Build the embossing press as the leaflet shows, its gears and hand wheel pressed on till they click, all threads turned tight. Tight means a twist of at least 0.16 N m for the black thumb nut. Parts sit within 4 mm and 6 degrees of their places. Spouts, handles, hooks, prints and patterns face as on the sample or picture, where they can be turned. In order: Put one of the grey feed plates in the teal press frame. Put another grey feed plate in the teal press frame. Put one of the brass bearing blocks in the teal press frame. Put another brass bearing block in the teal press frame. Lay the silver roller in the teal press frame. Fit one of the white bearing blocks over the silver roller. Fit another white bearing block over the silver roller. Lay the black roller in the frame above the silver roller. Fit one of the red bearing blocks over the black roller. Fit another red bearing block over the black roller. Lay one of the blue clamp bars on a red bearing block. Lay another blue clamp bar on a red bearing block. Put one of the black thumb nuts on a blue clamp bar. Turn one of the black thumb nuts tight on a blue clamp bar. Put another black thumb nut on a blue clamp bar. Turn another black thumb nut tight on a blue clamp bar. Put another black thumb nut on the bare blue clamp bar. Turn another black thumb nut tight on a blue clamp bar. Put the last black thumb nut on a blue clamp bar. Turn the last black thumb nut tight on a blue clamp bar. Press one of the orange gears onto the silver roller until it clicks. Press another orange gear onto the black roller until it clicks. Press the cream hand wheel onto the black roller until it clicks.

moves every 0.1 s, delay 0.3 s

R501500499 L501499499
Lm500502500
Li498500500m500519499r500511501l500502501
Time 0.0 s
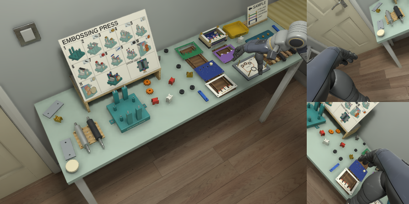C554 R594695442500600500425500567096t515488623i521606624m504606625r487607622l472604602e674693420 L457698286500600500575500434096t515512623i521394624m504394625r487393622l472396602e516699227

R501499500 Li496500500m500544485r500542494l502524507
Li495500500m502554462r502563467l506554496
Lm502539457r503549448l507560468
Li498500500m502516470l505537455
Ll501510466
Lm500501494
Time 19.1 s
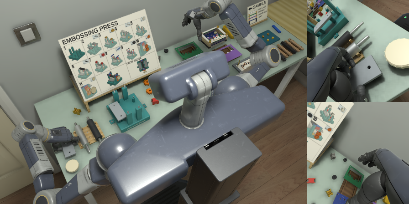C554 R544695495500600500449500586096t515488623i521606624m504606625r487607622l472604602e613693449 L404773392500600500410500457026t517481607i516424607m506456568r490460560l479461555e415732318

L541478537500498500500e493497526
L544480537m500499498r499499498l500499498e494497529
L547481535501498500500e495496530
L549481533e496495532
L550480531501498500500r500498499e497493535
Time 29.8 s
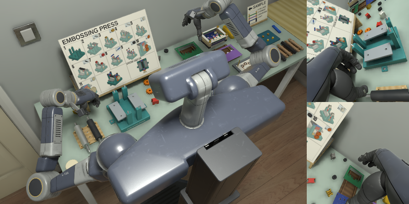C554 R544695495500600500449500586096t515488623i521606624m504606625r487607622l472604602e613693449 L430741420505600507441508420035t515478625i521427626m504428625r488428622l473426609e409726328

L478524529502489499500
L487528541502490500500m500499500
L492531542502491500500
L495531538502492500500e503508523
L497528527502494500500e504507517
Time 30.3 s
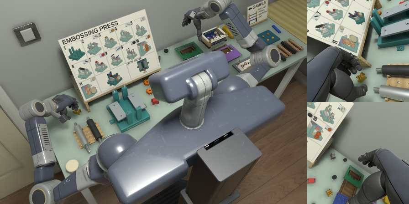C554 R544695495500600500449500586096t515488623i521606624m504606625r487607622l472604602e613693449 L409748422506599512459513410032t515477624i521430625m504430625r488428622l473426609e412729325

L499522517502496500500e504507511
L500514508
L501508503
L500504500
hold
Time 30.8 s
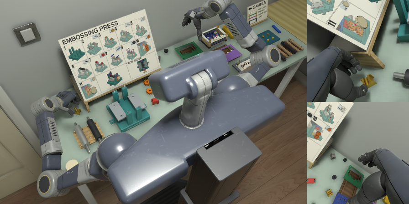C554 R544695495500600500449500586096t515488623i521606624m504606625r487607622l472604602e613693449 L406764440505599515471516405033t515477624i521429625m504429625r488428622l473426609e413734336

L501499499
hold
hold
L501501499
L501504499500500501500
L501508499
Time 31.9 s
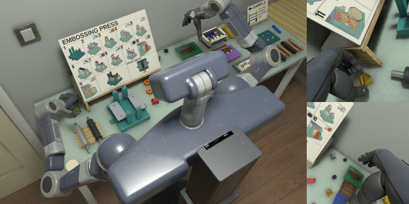C554 R544695495500600500449500586096t515488623i521606624m504606625r487607622l472604602e613693449 L406770440504599515472516405033t515477624i521429625m504429625r488428622l473426609e415737336

L500502499
hold
hold
Lt500502500i501504501m499505501r500492501l503498500
Lt501493500i501509498m500509497r501490501l501491499
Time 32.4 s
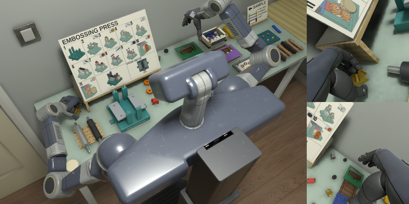C554 R544695495500600500449500586096t515488623i521606624m504606625r487607622l472604602e613693449 L406774440504599515472516405033t515477624i521429625m504429625r488428622l473426609e417738336

Lt500492501i500510498m500509497r501490501l502491499
Li500509497m501509496r500490500l499492499
Lt500496500i499507498m500508497r498490500l498492499
Lt500496500i500508497m500508496r498490500l497492499
Li499508498m500508496r499490499l497492498
Li500508498m501508496r499490499l498492498
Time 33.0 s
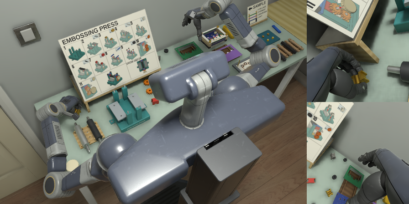C554 R544695495500600500449500586096t515488623i521606624m504606625r487607622l472604602e613693449 L406774440504599515472516405018t515472625i522439624m504438623r488416623l474417608e416738336

Lm501506497r499490498l498492497
Lt500492499i500505498m501504498r499490498l498492497
Lr499490497l498492496
Lr499490497l498493496
hold
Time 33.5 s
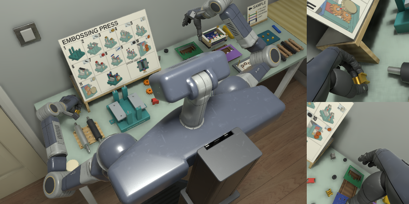C554 R544695495500600500449500586096t515488623i521606624m504606625r487607622l472604602e613693449 L406773440504599515472516405016t515475626i522444622m504444620r486399622l470404606e416738336

L500500499
L500498498
L500492497500500500500
L500484496
L499473491e492489494
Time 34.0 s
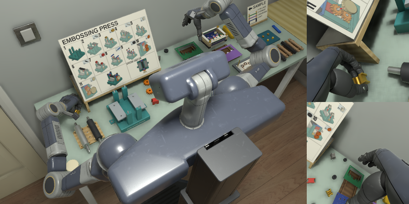C554 R544695495500600500449500586096t515488623i521606624m504606625r487607622l472604602e613693449 L406773440504599515472516405016t515476627i522444622m505444620r485386618l467394601e416738336

L499465486e491486491
L498458480e491485488
L498454476e491484486
L498453474e491482486
L498455474e492482487
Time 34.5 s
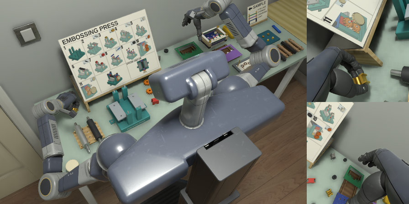C554 R544695495500600500448500586096t515488623i521606624m504606625r487607622l472604602e613693449 L406763437504599515472516405016t515476627i522445622m505444620r485386618l467394601e414734333

L497462477e493484489
L498470481
L499479487
L500487493
L500494497
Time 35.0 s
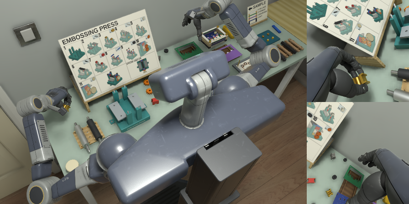C554 R544695495500600500449500586096t515488623i521606624m504606625r487607622l472604602e613693449 L404739424504599515472516405016t515476627i522445622m505444620r485386618l467394601e409726325

hold
hold
hold
L501499499
hold
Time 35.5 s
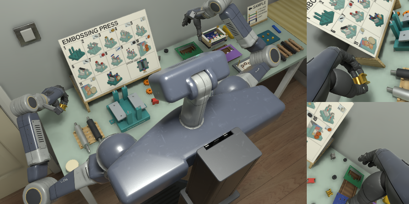C554 R544695495500600500449500586096t515488623i521606624m504606625r487607622l472604602e613693449 L404733420504599515472516405016t515476627i522445622m505444620r485386618l467394601e408723323

hold
L501499499
hold
L501499499
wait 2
B498494500
B494484500
B489473500
B485463500
B482455499
L503498500 B480448499
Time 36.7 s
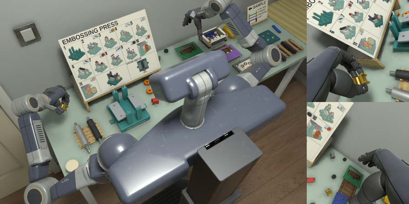C554 R545695495501600500448500586096t515488623i521606624m504606625r487607622l472604602e617693450 L406733420505599515472516405016t515476627i522445622m505444620r485386618l467394601e412723324

B478444499
B477441500
B477441500
B478442500
B479446499
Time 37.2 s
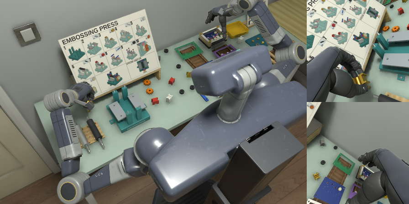C554 R574695500500600500449500586096t515488623i521606624m504606625r487607622l472604602e644693454 L435733425504599515471516405016t515476627i522445622m505444620r485386618l467394601e439723328

B481452499
B484460500
B488470500
B492480500
B496490500
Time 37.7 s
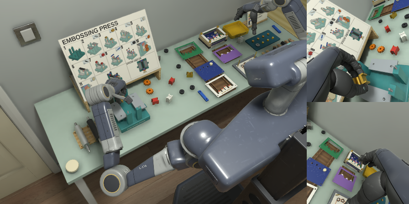C554 R608695506500600500449500586096t515488623i521606624m504606625r487607622l472604602e677693459 L468732432504599515471515405016t515476627i522445622m505444620r485386618l467394601e471723334

hold
hold
hold
hold
hold
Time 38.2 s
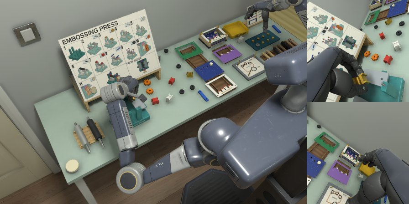C554 R618695507500600500449500586096t515488623i521606624m504606625r487607622l472604602e687693461 L478733433504599515471515405016t515476627i522445622m505444620r485386618l467394601e482723336

hold
hold
hold
L500500498500498500500
L501500497499494500500
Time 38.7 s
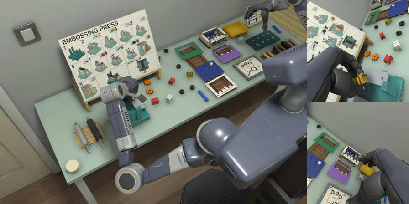C554 R618695507500600500449500586096t515488623i521606624m504606625r487607622l472604602e687693461 L478733433504599515471516405016t515476627i522445622m505444620r485386618l467394601e481723336

L502500495498489501500
L502501493496485501500
L501503491495480500500
L501504490494475500500
L501504490494473500500e498491494
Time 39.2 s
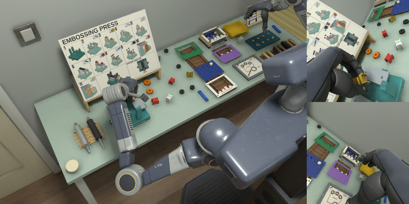C554 R617695507500600500449500586096t515488623i521606624m504606625r487607622l472604602e687693461 L478733432503599514480514403016t515476627i522445622m505444620r485386618l467394601e482723334

L501504490494474499500e496489497
L501507491495477499500
L501511493496481499500
L501512495497487499500
L501511496498493499500
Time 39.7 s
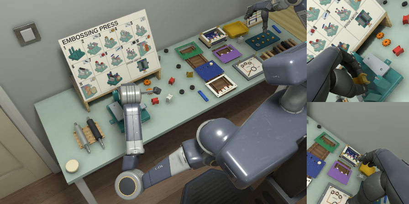C554 R617695507500600500449500586096t515488623i521606624m504606625r487607622l472604602e687693461 L478736427499600503525503403016t515476627i522445622m505444620r485386618l467394601e482720330

L501509497499497499500m500504498r500491496l498493495
L500506498m500505497
Lm500506497r500491495l498493495
L501500499m500505497r499491495l498494495
Lr499491494l498495495
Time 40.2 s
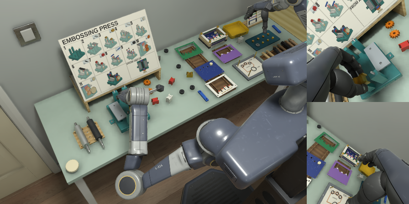C554 R617695507500600500449500586096t515488623i521606624m504606625r487607622l472604602e687693461 L478742424501600498545498411016t515476627i522445622m505444620r485384617l467392599e482722330

Lr499491494l499496496
Lr500496498l500497497
Lr499493494l498495495
Lr499493494l498496495
Lr499493494
